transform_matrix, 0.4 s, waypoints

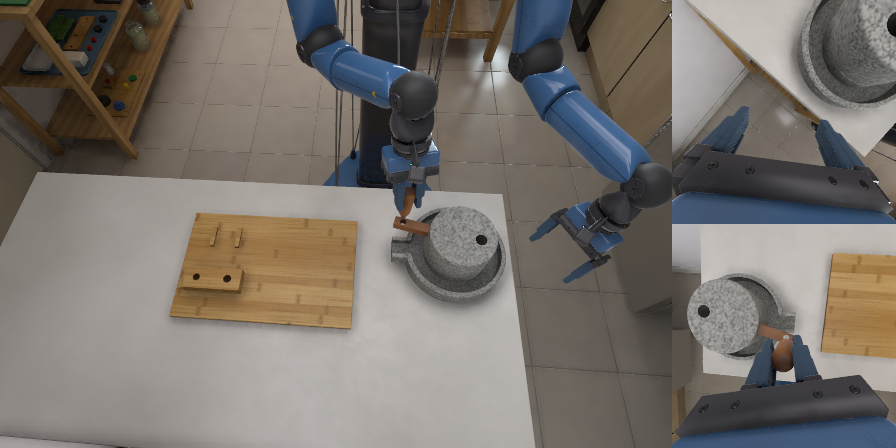R 459 31 187, 30 7 -95, 25 -97 0, 26. L 518 343 91, 18 -30 -94, -86 -51 0, 94. Base. Camera 880 -58 883, -46 -6 -89, -7 100 -3
right matrix: 0.921 0.245 0.301 0.459 0.234 -0.969 0.074 0.031 0.310 0.002 -0.951 0.187; gripper: 0.026
left matrix: 0.477 -0.861 0.178 0.518 -0.808 -0.509 -0.296 0.343 0.345 -0.003 -0.939 0.091; gripper: 0.094
base: 0.000 0.000 0.000

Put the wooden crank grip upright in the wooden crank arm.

right matrix: 0.921 0.243 0.303 0.466 0.231 -0.970 0.077 0.033 0.312 -0.001 -0.950 0.173; gripper: 0.000
left matrix: 0.476 -0.861 0.178 0.518 -0.808 -0.509 -0.297 0.343 0.346 -0.003 -0.938 0.092
base: 0.000 0.000 -0.001
